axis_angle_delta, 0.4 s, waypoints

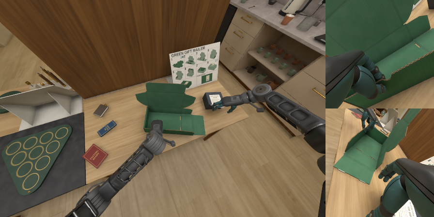R 571 -382 884, 0 9 -100, 18 98 9, 85, tips 15 -3 124, 23 97 126, 6 97 125, -10 40 66. L 454 21 845, 11 0 -99, -99 -2 -11, 0, tips 15 -38 124, 25 -49 125, 6 -50 125, -10 -43 55. Base. Head 0 60. Camera 227 0 1504, 50 0 -87, 0 -100 0

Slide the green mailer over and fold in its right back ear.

right position: -0.1 0.0 0.0; rotation: -0.86 -0.11 -0.50 0.1; gripper: 6.7; thumb: 5.3 5.0 -1.3; index: 0.2 3.0 -1.4; middle: 0.0 2.4 -0.4; ring: -0.1 1.1 3.2
left position: 0.0 0.0 0.0; rotation: -0.52 0.45 -0.72 0.1; gripper: 0.0; thumb: 0.4 -3.0 -1.5; index: -0.6 1.6 -0.8; middle: -0.1 1.4 -0.9; ring: 0.0 0.0 0.1
base: 0.0 0.0 0.0
head: -0.1 0.0
